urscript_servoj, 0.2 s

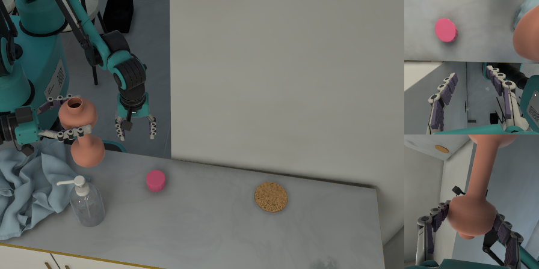R joints 72 13 156 83 101 -92, 350 -353 274, 86 49 -12, -49 87 0, 90. L joints -46 43 119 0 90 149, 465 -273 104, 0 1 -100, -98 -22 0, 72. Torso joints 249. Camera 691 -1017 1156, -3 59 -81, 99 12 5
servoj([1.2503, 0.2276, 2.7212, 1.4455, 1.7642, -1.5978]) # right
rq_move(57) # right
servoj([-0.8052, 0.7437, 2.0836, -0.0059, 1.5708, 2.5961]) # left
rq_move(96) # left
set_torso([0.249])

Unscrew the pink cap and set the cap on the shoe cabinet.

servoj([1.0870, 0.2140, 2.6808, 1.4387, 1.5514, -1.5615]) # right
rq_move(82) # right
servoj([-0.7385, 0.5879, 2.1877, -0.0062, 1.5718, 2.5556]) # left
